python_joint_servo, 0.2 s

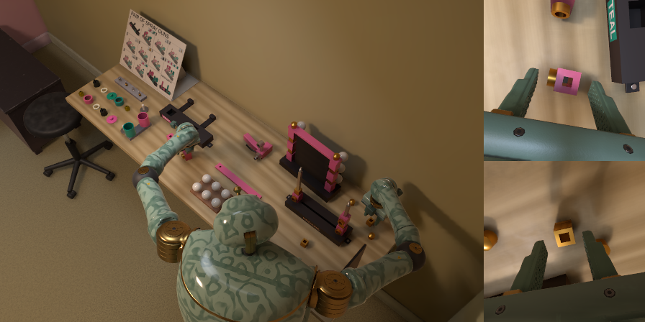R joints 78 45 -82 75 107 -96 -90, 562 -330 52, 0 1 -100, -54 -84 0, 43. L joints 80 50 -82 61 83 -79 -91, 623 503 74, 27 31 -91, 75 -66 0, 60. Torso joints 298. Base. Camera -411 -201 1641, 54 23 -81, 35 -94 -3
right.servo_j([1.365, 0.792, -1.423, 1.300, 1.870, -1.675, -1.563])
right.gripper.move(0.043)
left.servo_j([1.390, 0.881, -1.435, 1.073, 1.442, -1.382, -1.590])
left.gripper.move(0.060)
torso.move(0.298)
base.move(0.000, 0.000, 0.000)

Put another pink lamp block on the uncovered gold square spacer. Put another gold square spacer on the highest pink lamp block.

right.servo_j([1.365, 0.790, -1.423, 1.298, 1.867, -1.673, -1.564])
left.servo_j([1.390, 0.880, -1.435, 1.073, 1.442, -1.383, -1.589])
